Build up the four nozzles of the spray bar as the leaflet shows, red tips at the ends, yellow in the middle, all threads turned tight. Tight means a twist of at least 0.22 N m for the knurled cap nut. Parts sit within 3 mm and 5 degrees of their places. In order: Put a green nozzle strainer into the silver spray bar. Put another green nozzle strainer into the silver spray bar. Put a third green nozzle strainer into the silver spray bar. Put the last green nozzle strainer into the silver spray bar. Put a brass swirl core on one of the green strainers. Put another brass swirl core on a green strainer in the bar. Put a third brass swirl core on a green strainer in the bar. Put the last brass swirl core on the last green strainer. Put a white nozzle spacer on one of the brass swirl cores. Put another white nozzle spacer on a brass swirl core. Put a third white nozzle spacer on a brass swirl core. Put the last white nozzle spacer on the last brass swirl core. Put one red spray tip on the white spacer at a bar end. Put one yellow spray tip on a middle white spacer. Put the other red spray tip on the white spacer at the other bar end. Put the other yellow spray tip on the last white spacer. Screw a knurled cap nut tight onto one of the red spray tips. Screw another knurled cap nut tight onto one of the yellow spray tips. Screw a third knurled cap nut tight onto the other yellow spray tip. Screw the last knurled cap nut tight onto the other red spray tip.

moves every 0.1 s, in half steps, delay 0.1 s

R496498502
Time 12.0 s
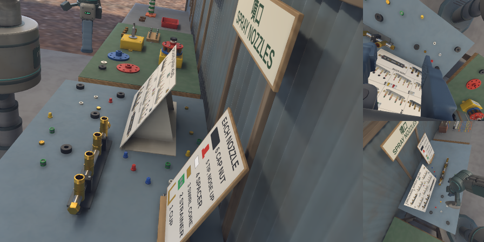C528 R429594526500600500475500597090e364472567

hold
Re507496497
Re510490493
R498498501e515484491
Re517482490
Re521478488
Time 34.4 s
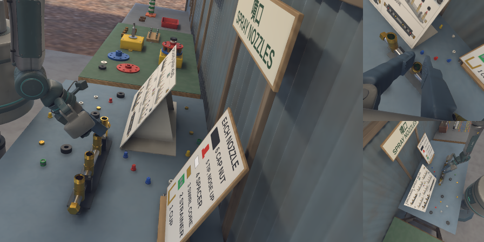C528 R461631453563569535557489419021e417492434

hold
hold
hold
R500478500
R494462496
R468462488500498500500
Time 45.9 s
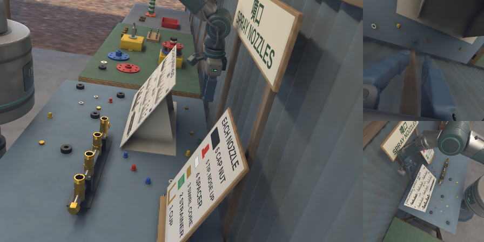C528 R539610501507598517494484598030e449504495

R498552501
R499564503
R498572501
R496572502
R496572502
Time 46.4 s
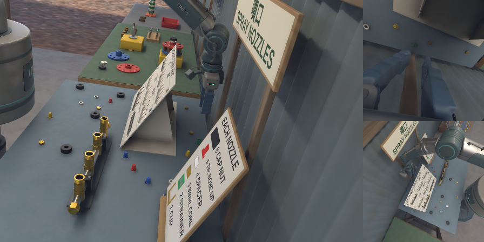C528 R539624501506598517494484598030e451513494

R496572502
R498572501
R498568501
R496556502
R496540502
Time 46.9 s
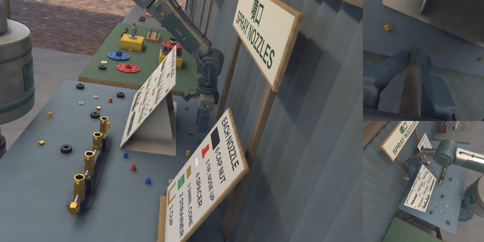C528 R539643501506598517494484598030e454528494

R498520501
hold
hold
hold
R496510502502500499491
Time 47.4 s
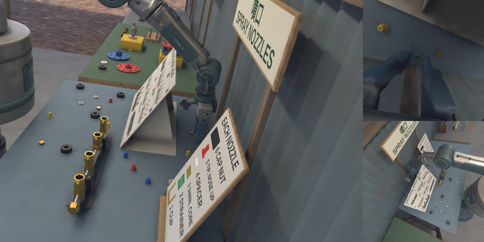C528 R539649501507598517494484598030e455533494

R496524502
R494532501500500500500
R496526502
R496520502
R496514502
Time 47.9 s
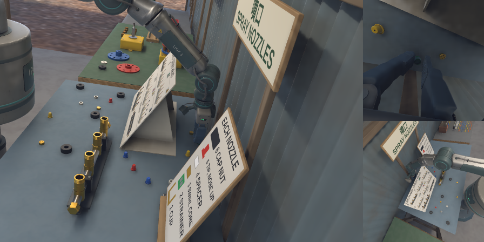C528 R539655501507598517494483598021e455538494

R498508501
R496504500
hold
R496496502
hold
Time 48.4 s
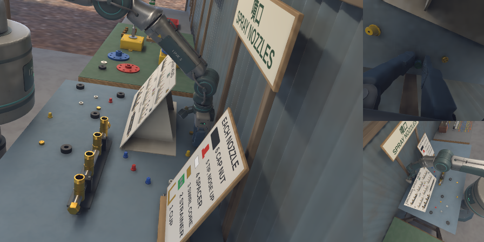C528 R539658501507598517494483598021e455541494

R496498502500500500491
hold
hold
hold
R496496502500500500493
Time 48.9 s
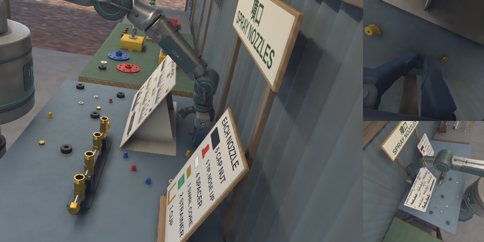C528 R539658501506598517494483598016e455542494

hold
R496496502
R496496502499500498504
hold
hold
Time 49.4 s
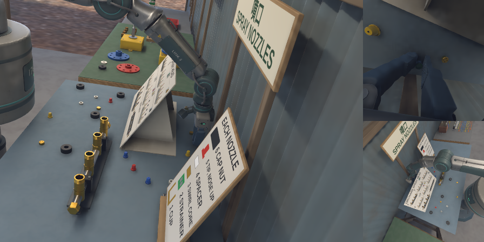C528 R539658501507598517494483598016e455541494

hold
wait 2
R496480502
R496462502
R498440501
R496428500
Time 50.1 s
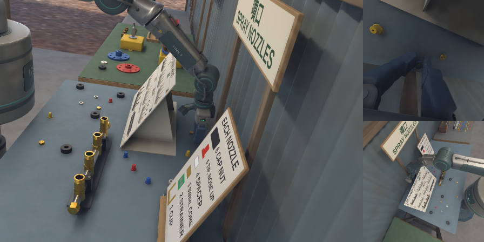C528 R539653501507598517494483598016e455537494

R498418501
R496416502
R496416502
R496416502
R496418502
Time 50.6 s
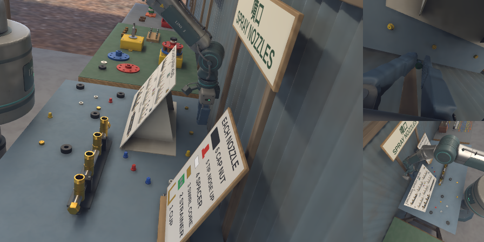C528 R539634501507598517494483598016e453521494

R496418502
R496416502
R498416501
R496420502
R496424502
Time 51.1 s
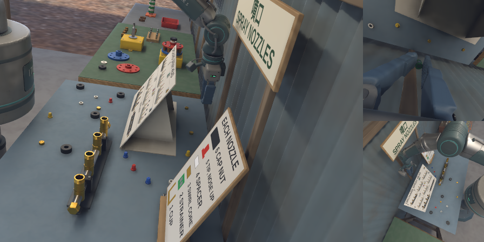C528 R539613501507598517494483598016e450506494

R493426499501498502500
R489426496
R484426490500498500500
R475428483500498500500
R460432470500496500500
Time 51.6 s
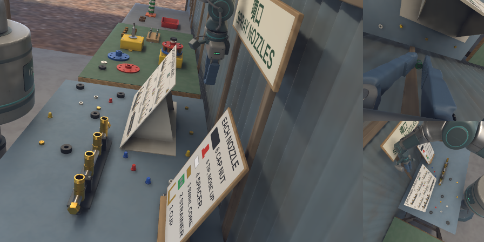C528 R537595500507598517493483598016e445495494

R446438459
R428454445501496502500
R417470435501496502500
R411490431501494502500
R413502430
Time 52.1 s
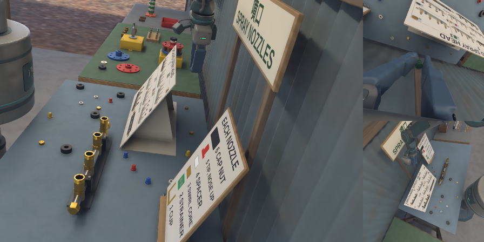C528 R521584486506598518489482598016e434478488

R416510433498496501500
R420512438498496501500
R422512441501496502500
R423512443501496502500
R420514438500494500500
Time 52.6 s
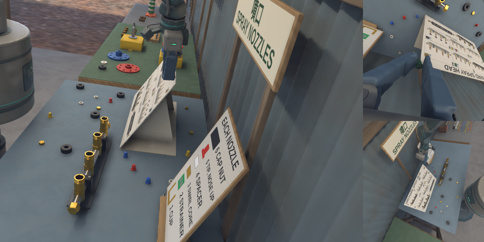C528 R501587470505598519486482597016e424468479

R416514433498494501500
R410514429498494501500
R410514429501496502500
R410516429501496502500
R410516429501494502500
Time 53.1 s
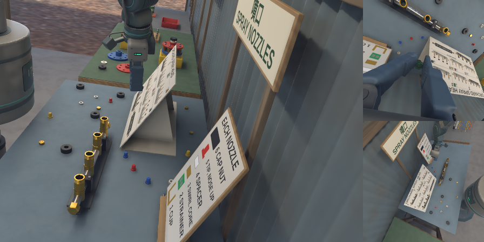C528 R480591452505598520481481596016e415462470

R410514429498494501500
R410516429498494501500
R411520431498494501500
R413524430
R416536433499496503500
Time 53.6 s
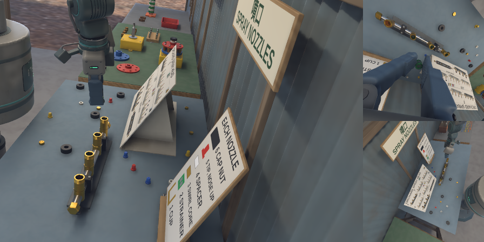C528 R457596433504598520476481595016e406461459

R420548438501494502500
R428566445501494502500
R438580452498494501500
R453594465498496501500
R464602475498496501500
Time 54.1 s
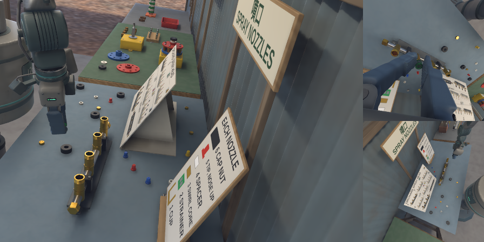C528 R439613418502598521472480594016e403468445

R478608486498496501500
R488610492498496501500
R493610499500496500500
R496606502499496498500
R496586502
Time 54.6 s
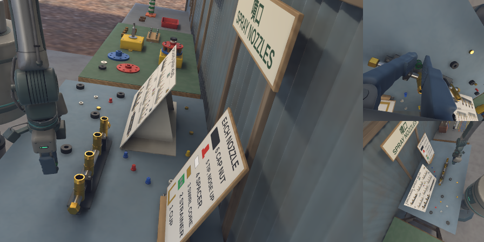C528 R435641415500598522469479593016e411488431

R498562501
R498532501
hold
hold
R498496501500498500500
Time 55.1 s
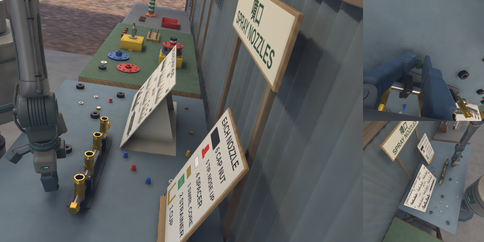C528 R435653415501598521468480593016e414500427

hold
hold
R496508502
R496518502
R498522501
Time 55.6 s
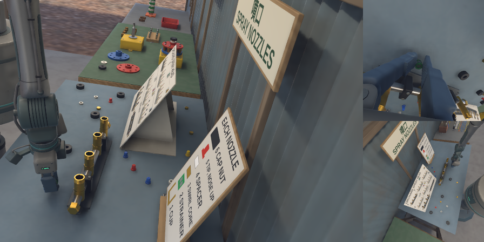C528 R435654415500598521467480592016e415500426

R500516500
R499510503
R497504503
R498500501
R498498501500500500510
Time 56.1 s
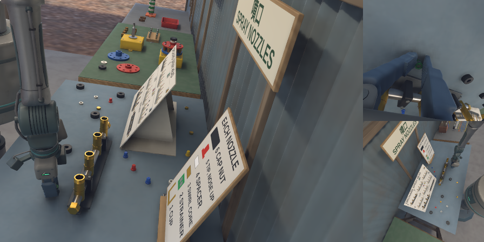C528 R436658415500598521467480592016e416504425

R498498501500500500504
hold
hold
hold
hold
R496480502498506501500
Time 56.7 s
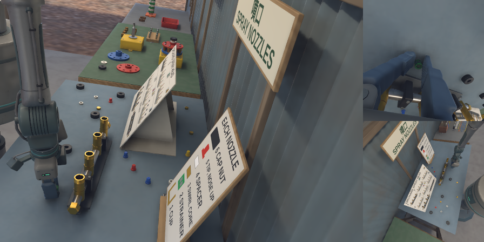C528 R436658415500598521467480592020e416504425

R496464502498512505500
R496450502496528511500
R496448502496546520500
R496444502495560527500
R496444502496568530500
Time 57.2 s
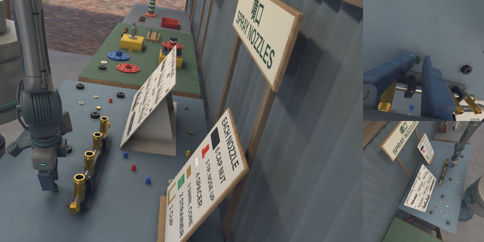C528 R435650415497598519487481597020e415497429

R497440503500576533500
R497438503508582536500
R502436504512584536500
R504442505518584534500
R513468505522582529500
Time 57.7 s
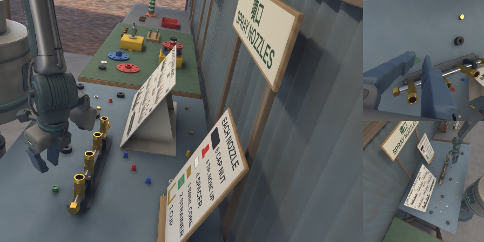C528 R435635416484594529555485582020e414491432

R520498504525580526500
R520528506530578521500
R516542506530574517500
R511552506531570510500
R509550505529566506500
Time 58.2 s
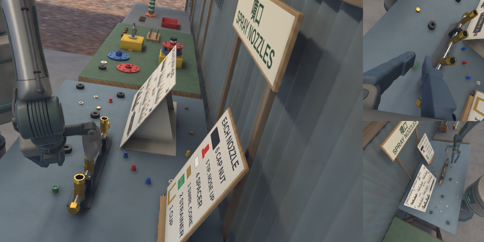C528 R440636416494581558597490524020e411504422

R506544504523554502500
R503532503515538500500
R501516502508520498500
hold
hold
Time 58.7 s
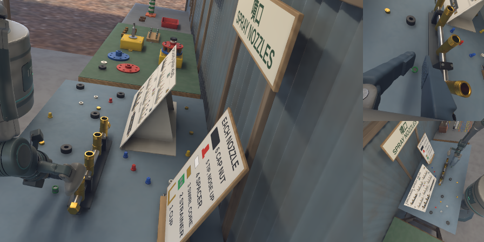C528 R442646417518569570598493482020e405518413

hold
R496512500
R495526498
R495532498
R497528499
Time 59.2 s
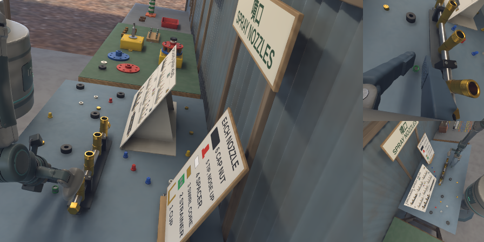C528 R441649417518569570598493481020e405521412

R496522502
R498516501
R498510501
hold
R499500503
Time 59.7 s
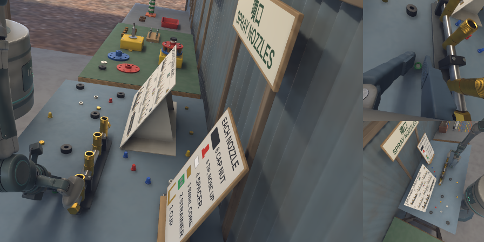C528 R441655416518569570598493482020e405526412

R498498501498500501492
hold
hold
R497498503499500498494
hold
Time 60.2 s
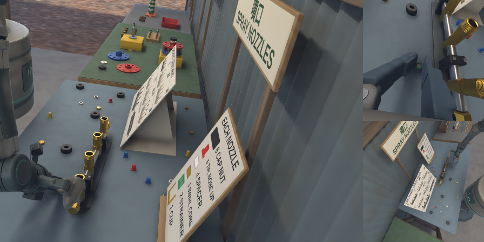C528 R441655416518570569598493482015e406526412

hold
R498498501
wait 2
R498478501
R500456500
R512428497499502498500
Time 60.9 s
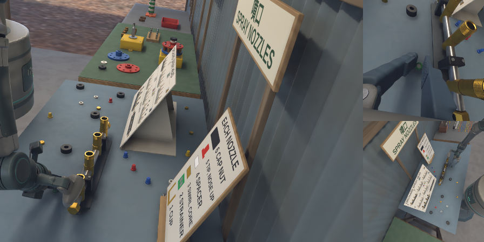C528 R441653416519570569598492481015e406525412

R523414494501504497500
R539406489501504497500
R549406486501504497500
R558410482501504497500
R556418483501504497500
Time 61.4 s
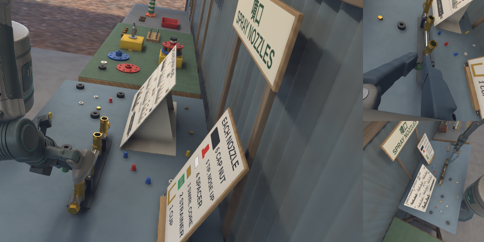C528 R450631413522570568597491478015e406510416

R546442485501504497500
R535464490
R518484496501502497500
hold
hold
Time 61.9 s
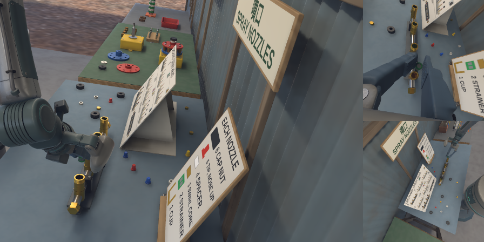C528 R460621410524569568597489476015e408505419

hold
R498512490
R497526479
R497536479
R498534486
